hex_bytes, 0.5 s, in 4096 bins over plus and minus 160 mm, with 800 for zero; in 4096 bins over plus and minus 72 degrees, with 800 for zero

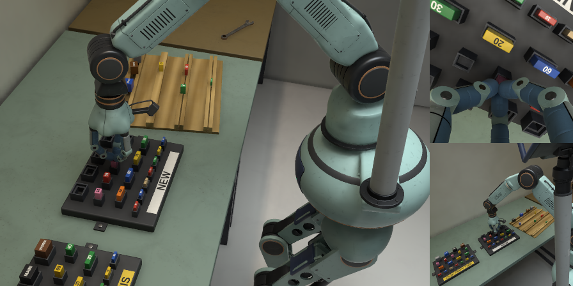R -170 794 860, -1 100 -1, -19 -1 -98, 0, tips 0 -12 146, 7 1 143, -6 1 143. Base. Camera 864, 4 65 76, 100 -7 0

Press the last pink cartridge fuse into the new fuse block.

7FB80271D800800800FFF80083E7EA79E7DA7CD8587DB7CE800800800
